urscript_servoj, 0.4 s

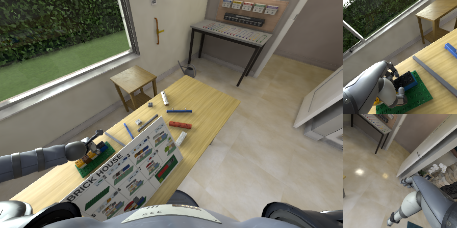R joints -8 125 -8 68 111 -56 29, 477 -698 487, 0 0 -100, 69 -72 0, 96, tips 15 -12 123, 21 106 124, 4 106 125, -13 107 122, -28 104 102. L joints 42 79 -89 117 16 -60 122, 393 415 45, 5 -13 -99, -66 -75 6, 19, tips 17 -24 106, 17 -70 107, 6 -45 63, -10 -43 55, -22 -42 51. Torso joints 770. Base. Head 0 52. Camera 126 0 695, 62 0 -78, 0 -100 0
servoj([-0.1310, 2.1821, -0.1483, 1.1816, 1.9446, -0.9695, 0.4986]) # right
rq_move(0) # right
set_thumb([0.015, -0.012, 0.123]) # right
set_index([0.021, 0.106, 0.124]) # right
set_middle([0.004, 0.106, 0.125]) # right
set_ring([-0.013, 0.107, 0.122]) # right
set_little([-0.028, 0.104, 0.102]) # right
servoj([0.7305, 1.3797, -1.5464, 2.0379, 0.2843, -1.0456, 2.1288]) # left
rq_move(205) # left
set_thumb([0.017, -0.024, 0.106]) # left
set_index([0.017, -0.070, 0.107]) # left
set_middle([0.006, -0.045, 0.063]) # left
set_ring([-0.010, -0.043, 0.055]) # left
set_little([-0.022, -0.042, 0.051]) # left
set_torso([0.770])
set_base([0.000, 0.000, 0.0000])
set_head([0.0010, 0.9002])

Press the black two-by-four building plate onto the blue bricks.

servoj([-0.1334, 2.1816, -0.1470, 1.1797, 1.9452, -0.9692, 0.4978]) # right
servoj([0.7532, 1.3121, -1.5375, 2.1078, 0.2937, -1.2991, 2.0725]) # left
rq_move(186) # left
set_thumb([0.016, -0.018, 0.106]) # left
set_index([0.016, -0.075, 0.107]) # left
set_middle([0.006, -0.044, 0.070]) # left
set_ring([-0.010, -0.041, 0.061]) # left
set_little([-0.021, -0.039, 0.056]) # left
set_base([0.000, 0.000, 0.0001])
